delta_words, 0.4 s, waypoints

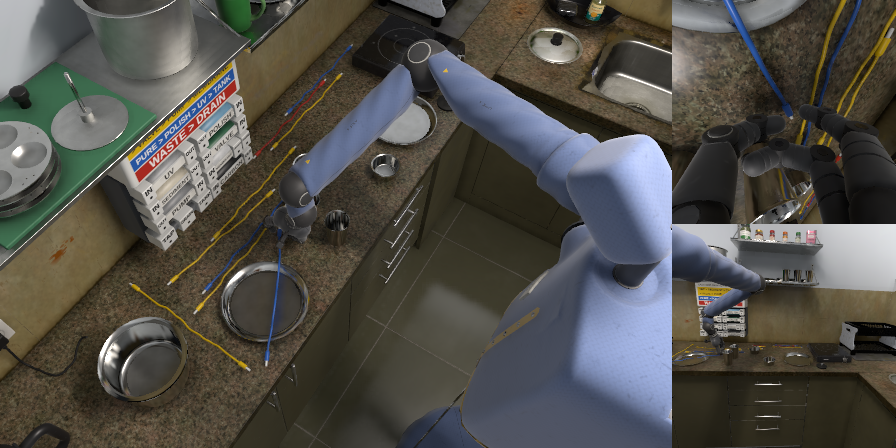R -151 1458 946, -26 89 38, -82 -41 40, 0, tips 0 -9 169, 15 28 178, -15 -25 119. Base. Camera 1502, 0 83 55, 100 0 0

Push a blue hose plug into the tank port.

R left 4 down 13 away 7 tipnear 5 ccw 2t500500500i500500500m500500500 B500500500
